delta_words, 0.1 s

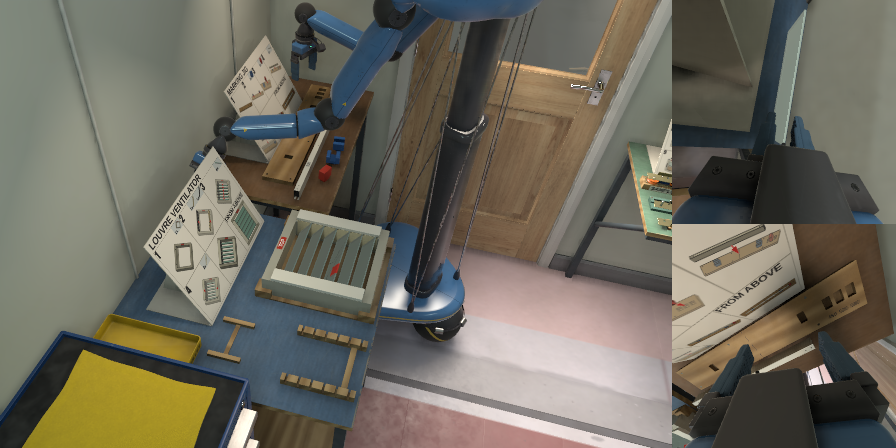R -51 1110 1931, 0 100 0, 57 0 82, 94. L -365 1212 1340, -43 79 -44, -90 -37 22, 24. Base. Camera 1292, 4 70 71, 100 -6 0

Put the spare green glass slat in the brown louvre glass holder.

R right 0 L left 9 down 16 near 8 tipaway 1 B500500500
